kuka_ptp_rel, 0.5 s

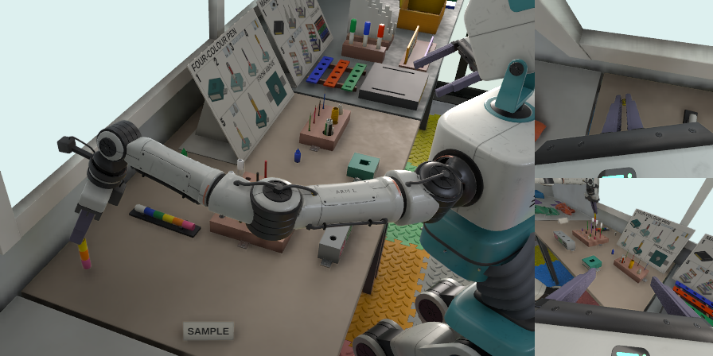R joints 15 51 19 115 -71 83 -42, 440 -246 184, 39 83 -40, 92 -39 10, 128. L joints 109 73 -101 49 -101 76 25, 484 761 109, 28 33 -90, 77 -64 0, 10. Torso joints 199. Base. Camera -415 1012 930, 61 -50 -61, -61 -79 4

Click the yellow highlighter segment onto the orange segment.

L: PTP_REL {A1 -1.65, A2 0.59, A3 -0.15, A4 0.72, A5 0.55, A6 -1.62, A7 0.58}
L: GRIP(0.0)
